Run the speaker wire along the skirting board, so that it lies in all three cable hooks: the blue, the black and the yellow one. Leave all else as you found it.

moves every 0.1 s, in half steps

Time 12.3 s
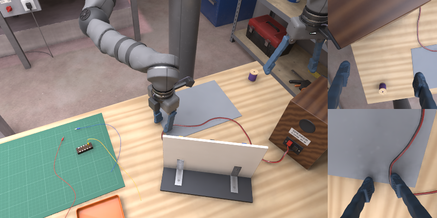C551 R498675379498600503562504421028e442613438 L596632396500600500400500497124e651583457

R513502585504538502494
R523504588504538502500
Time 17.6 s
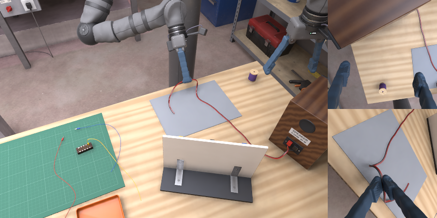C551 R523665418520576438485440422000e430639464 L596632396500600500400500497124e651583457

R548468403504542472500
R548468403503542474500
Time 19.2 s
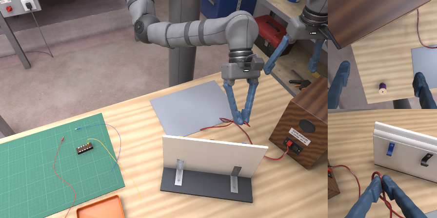C551 R556645354504575434404484476000e488622443 L596632396500600500400500497124e651583457

R537472427501532478500
R525480450
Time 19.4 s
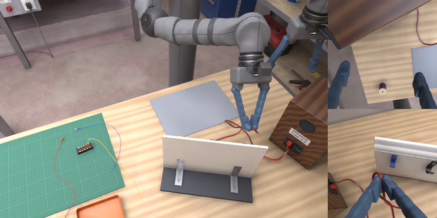C551 R559642348502576435401491486000e495614441 L596632396500600500400500497124e651583457

R512490474498510492500
hold
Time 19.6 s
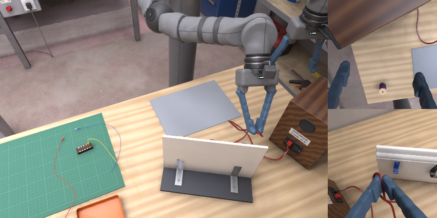C551 R561641345502576435401494490000e498610440 L596632396500600500400500497124e651583457

R500498496
hold
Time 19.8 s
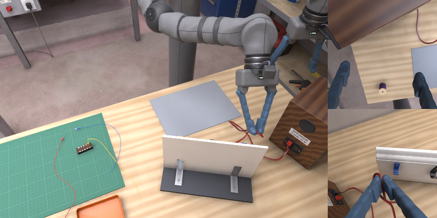C551 R561641345502575434401494491000e497610440 L596632396500600500400500497124e651583457

hold
hold
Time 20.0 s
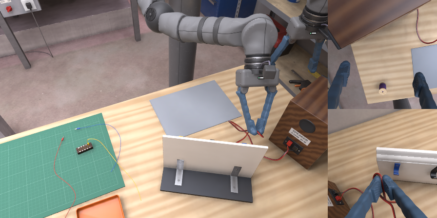C551 R561641344502575434401494491000e497610440 L596632396500600500400500497124e651583457

R499466497
R497432496498500499500
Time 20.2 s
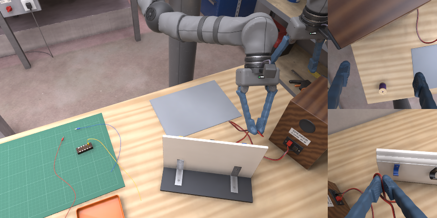C551 R561639344502575434401494491000e497610440 L596632396500600500400500497124e651583457

R497394494496500500500
R497376494e508446481
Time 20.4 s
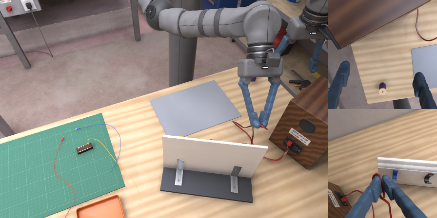C551 R561630344502574433401495490000e498608439 L596632396500600500400500497124e651583457

R498362492496500500500e501424473
R498358492496500500500e501416473
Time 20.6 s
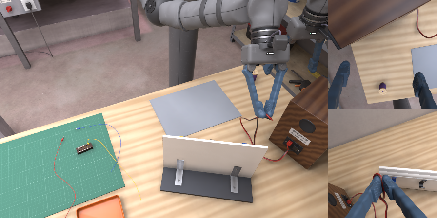C551 R560618343502574432401495491000e498602437 L596632396500600500400500497124e651583457

R495356493495500502500e503412477
R493358492495500502500e502404479
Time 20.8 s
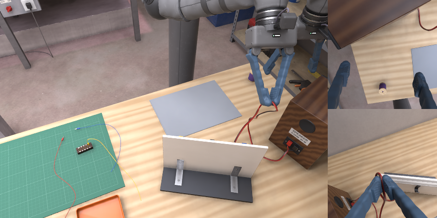C551 R560606342502573431401494490000e498595435 L596632396500600500400500497124e651583457

R489362487495502502500e501402482
R482368479494502499500
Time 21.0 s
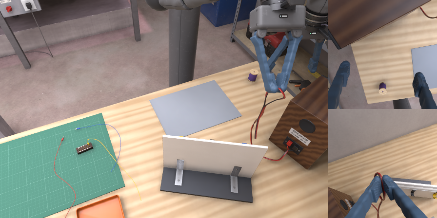C551 R559595341502571430401494491000e498587433 L596632396500600500400500497124e651583457

R465382463494500499500
R450396450491500500500
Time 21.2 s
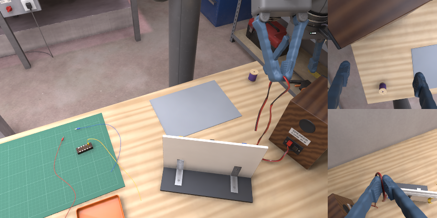C551 R556585338502570429401494491000e498579432 L596632396500600500400500497124e651583457

R437416441491500500500
R438432442491500500500
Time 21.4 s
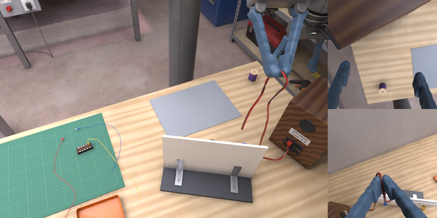C551 R551578333502569427401494491000e496574431 L596632396500600500400500497124e651583457

R457456458
R476478478
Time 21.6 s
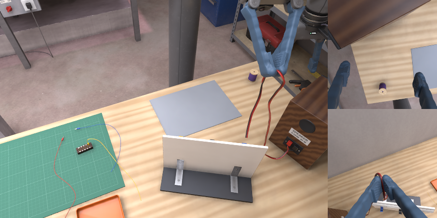C551 R547574330502567426401494491000e495570430 L596632396500600500400500497124e651583457

hold
hold
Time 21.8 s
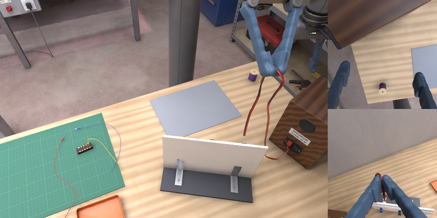C551 R547574329502567426401494491000e494569430 L596632396500600500400500497124e651583457

hold
hold
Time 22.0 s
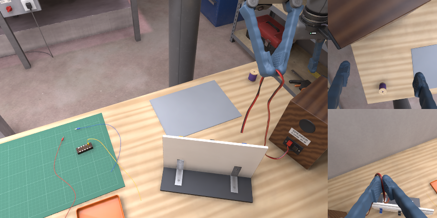C551 R547574329502567426401494491000e494569430 L596632396500600500400500497124e651583457

hold
hold
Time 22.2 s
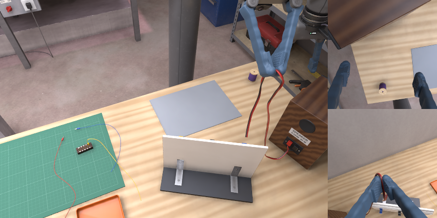C551 R547574329502567426401494491000e494570430 L596632396500600500400500497124e651583457

hold
hold
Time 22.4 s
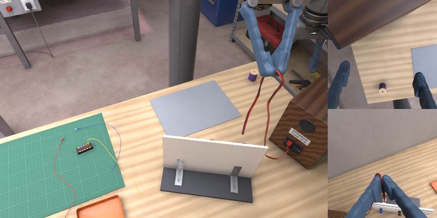C551 R547574329502567426401494491000e494570430 L596632396500600500400500497124e651583457

hold
hold
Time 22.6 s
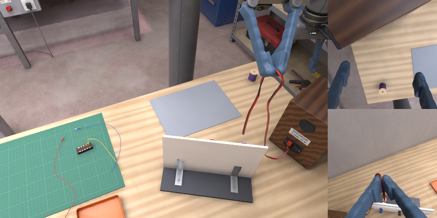C551 R547574329502567426401494491000e494570430 L596632396500600500400500497124e651583457

hold
hold
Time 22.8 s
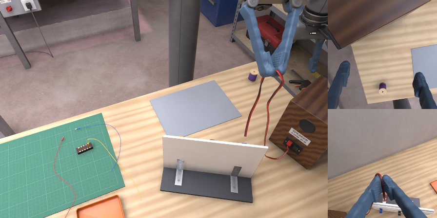C551 R547574329502567426401494491000e494570430 L596632396500600500400500497124e651583457

hold
hold
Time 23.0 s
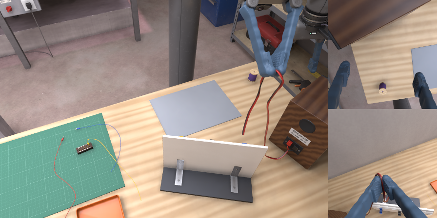C551 R547574329502567426401494491000e494570430 L596632396500600500400500497124e651583457

hold
hold
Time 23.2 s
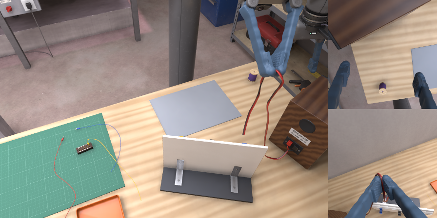C551 R547574329502567426401494491000e494570430 L596632396500600500400500497124e651583457

hold
hold
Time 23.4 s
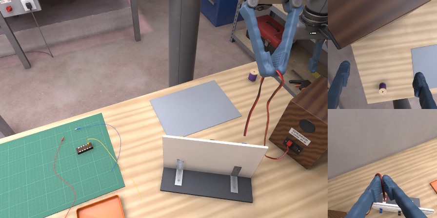C551 R547574329502567426401494491000e494570430 L596632396500600500400500497124e651583457

hold
hold
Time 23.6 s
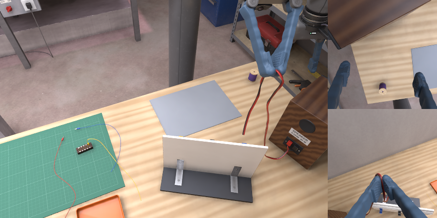C551 R547574329502567426401494491000e494570430 L596632396500600500400500497124e651583457

hold
R481512490
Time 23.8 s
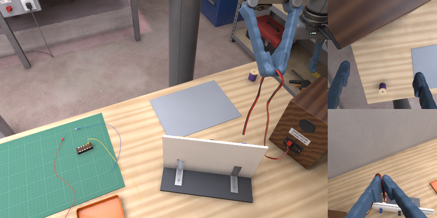C551 R547574329502567426401494491000e494570430 L596632396500600500400500497124e651583457

R461524479
R439538469
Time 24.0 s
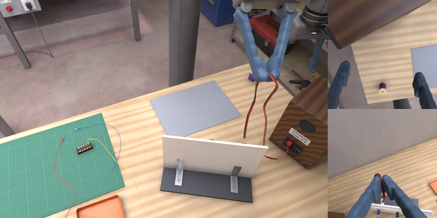C551 R543576327502567426401493492000e492571430 L596632396500600500400500497124e651583457

R429544468
R424550477
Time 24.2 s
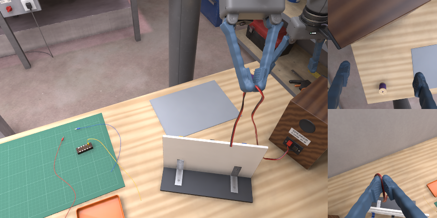C551 R537580324502567426401493492000e488574428 L596632396500600500400500497124e651583457

R422554489503500499500e429558489
R422558506e424566493
